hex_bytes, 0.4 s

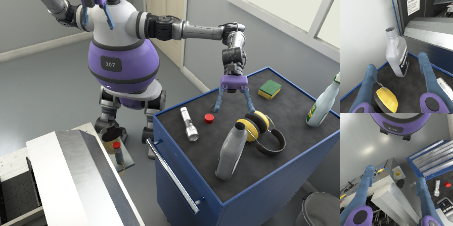R -278 492 958, 0 100 0, 97 0 -24, 100. L 221 603 592, -7 36 -93, -100 0 7, 100. Camera 1746, 1 72 69, 100 -1 0

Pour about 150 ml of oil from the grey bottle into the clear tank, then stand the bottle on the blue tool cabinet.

801801800800800800000768801A42800800800000
